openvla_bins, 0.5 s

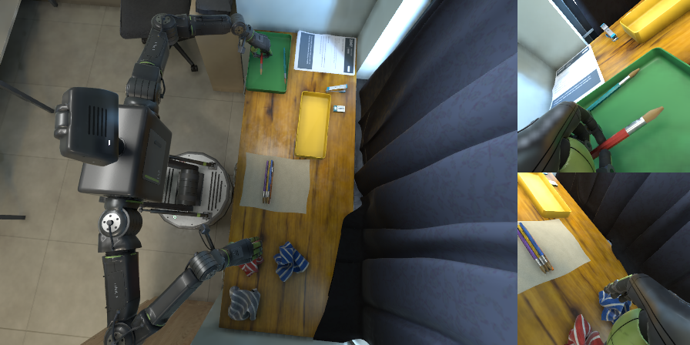R -60 263 937, 0 20 98, 96 -27 6, 96, tips 15 -12 123, 21 106 124, 4 106 125, -13 107 122, -28 104 102. L 16 -568 1273, 0 20 98, -100 -2 1, 1, tips 18 -34 106, 19 -57 107, 6 -45 64, -10 -42 57, -22 -41 52. Base. Camera 1922, 0 -20 -98

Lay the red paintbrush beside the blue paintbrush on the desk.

128 128 128 128 128 128 255 128 128 128 128 128 128 128 128 128 128 128 128 128 128 128 128 127 120 128 128 128 0 128 128 128 128 128 128 128 128 128 128 128 128 128 128 128 128 128 128
